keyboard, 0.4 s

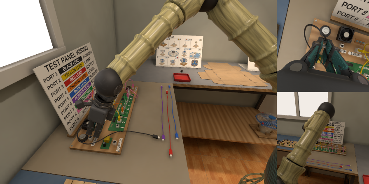R -170 408 389, -35 93 5, 13 0 99, 11. Camera 462, 0 51 86, 100 0 0

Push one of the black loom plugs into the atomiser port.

> f8 s2 x11
